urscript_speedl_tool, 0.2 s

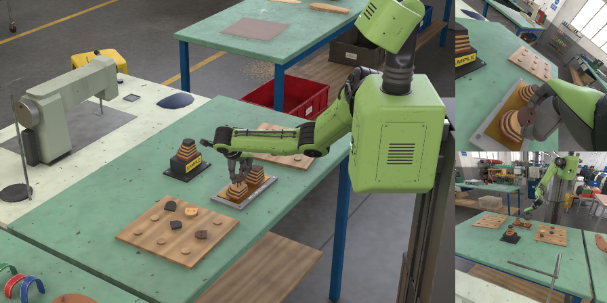R 28 1195 1931, 0 100 1, 55 0 84, 37, tips 15 20 124, 22 71 125, 6 71 125, -11 43 56. Base. Camera 1283, 0 49 87, 100 1 0

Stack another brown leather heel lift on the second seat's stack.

speedl(in_tool([0.001, 0.001, 0.007, 0.00, 0.00, 0.00]), a=5)
rq_move(196)
set_thumb([0.000, 0.000, 0.000])
set_index([0.000, 0.000, 0.000])
set_middle([0.000, 0.000, 0.000])
set_ring([0.000, 0.000, 0.000])
set_base([0.000, 0.000, 0.00])
